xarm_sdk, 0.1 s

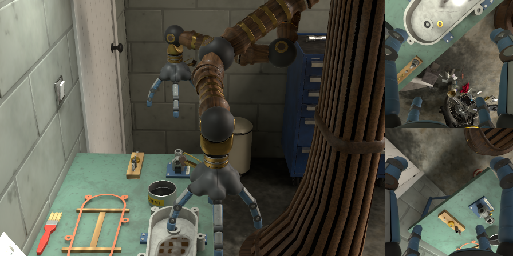R 581 -91 195, 0 0 -100, 0 100 0, 195, tips 0 -110 179, 109 0 179, 0 109 179, -109 0 179. L 487 756 226, 0 0 -100, 0 -100 0, 195, tips 0 110 179, 110 0 179, 0 -110 179, -110 0 179. Camera 579 1753 995, -3 -89 -45, -100 4 0
right.set_servo_cartesian([580.5, -90.5, 195.4, -179.9, -0.1, 180.0])
right.set_gripper_position(850)
right.move_thumb(0.0, -109.6, 178.9)
right.move_index(109.4, 0.0, 179.0)
right.move_middle(0.0, 109.4, 179.0)
right.move_ring(-109.4, 0.0, 179.0)
left.set_servo_cartesian([486.7, 755.8, 225.6, 179.9, 0.1, 0.0])
left.set_gripper_position(850)
left.move_thumb(0.0, 109.8, 178.8)
left.move_index(109.9, 0.0, 178.8)
left.move_middle(0.0, -109.9, 178.8)
left.move_ring(-109.9, 0.0, 178.8)

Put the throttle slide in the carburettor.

right.set_servo_cartesian([579.8, -90.3, 186.7, -180.0, -0.1, 180.0])
left.set_servo_cartesian([485.9, 755.2, 217.0, 179.9, 0.1, 0.0])
